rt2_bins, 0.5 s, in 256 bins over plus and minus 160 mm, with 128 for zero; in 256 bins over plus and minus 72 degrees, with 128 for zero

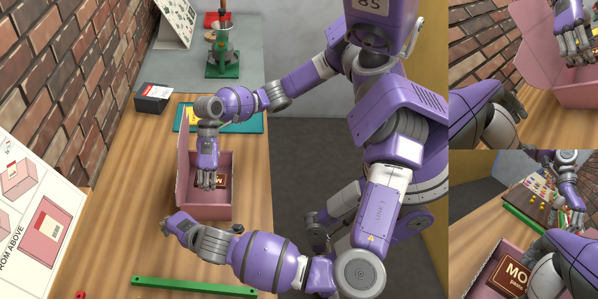R 475 45 886, 0 0 -100, 3 100 0, 50, tips 15 13 124, 21 77 125, 4 78 125, -12 77 121. L 543 257 892, 22 -21 -95, -68 67 -31, 42, tips 15 -18 124, 21 -75 125, 4 -75 125, -12 -75 121. Base. Camera 395 828 1752, 4 -73 -69, -100 -4 -1

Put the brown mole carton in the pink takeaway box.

0 132 128 103 128 128 128 162 128 128 128 128 128 128 128 128 128 128 128 128 128 128 128 128 128 128 143 128 128 128 128 128 128 128 128 128 128 128 128 128 128 128
